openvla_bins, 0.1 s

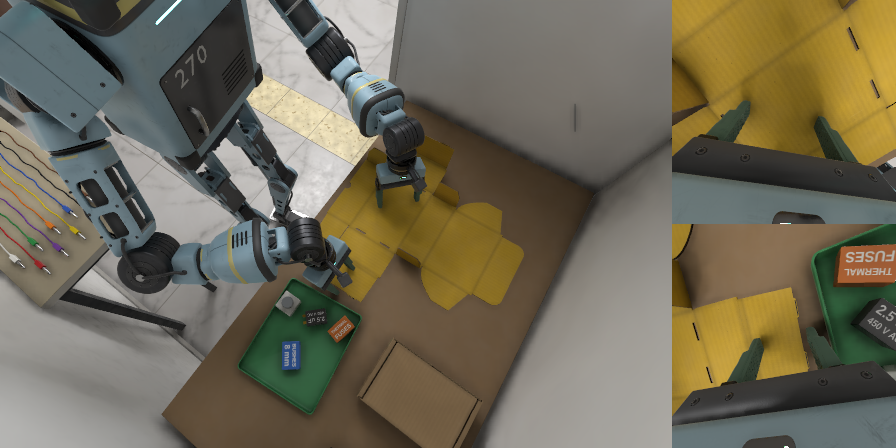R 15 133 876, 36 48 80, -55 80 -24, 61. L 167 -66 954, 8 61 79, -98 18 -3, 90. Base. Camera 876, -4 -39 -92

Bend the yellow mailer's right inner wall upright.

129 126 128 128 128 128 140 128 128 128 128 128 128 209 128 128 128
